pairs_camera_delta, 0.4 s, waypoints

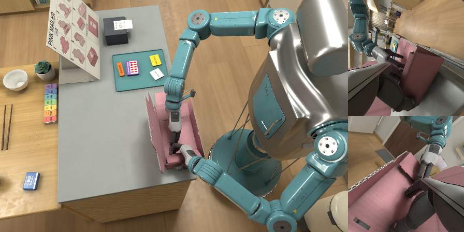R -6 68 1164, -17 45 87, 9 89 -45, 80, tips 15 -1 124, 21 95 126, 4 94 125. L 7 180 1085, -55 43 71, 18 90 -41, 47, tips 14 -19 124, 19 -84 125, 2 -79 125. Base. Camera 1907, 4 -45 -89

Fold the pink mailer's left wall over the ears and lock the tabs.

R: position x=+2 y=+3 z=+14 rotation rx=+2.9 ry=+0.1 rz=-0.7 grip=-3 thumb thumb_x=+0 thumb_y=+0 thumb_z=+0 index index_x=+3 index_y=-6 index_z=+1 | L: position x=+2 y=+11 z=-4 rotation rx=-2.5 ry=-2.9 rz=+0.7 grip=+6 thumb thumb_x=+0 thumb_y=+5 thumb_z=+0 index index_x=+0 index_y=-2 index_z=+0 middle middle_x=+0 middle_y=-2 middle_z=+0 | base forward=+0 left=+0 turn_left=+0.0
